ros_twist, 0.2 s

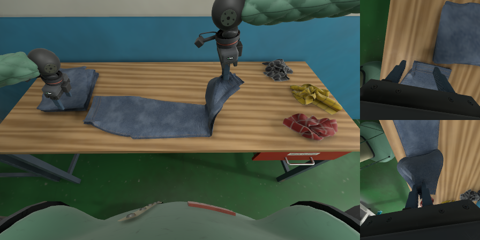R 595 -168 1132, 0 -20 -98, 100 0 0, 10. L 613 533 973, 0 26 -97, 100 0 0, 70. Base. Head 0 54. Camera 134 1 1496, 58 0 -82, 0 -100 0

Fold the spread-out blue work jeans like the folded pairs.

right_twist: {linear: {x: 0.002, y: 0.141, z: -0.098}, angular: {x: -0.43, y: 0.01, z: 0.00}}
right_gripper: {position: 0.006}
left_twist: {linear: {x: 0.001, y: 0.004, z: -0.003}, angular: {x: 0.00, y: 0.00, z: 0.00}}
left_gripper: {position: 0.070}
cmd_vel: {linear: {x: 0.000, y: 0.000}, angular: {z: 0.00}}
head: {pan: 0.00, tilt: 0.00}
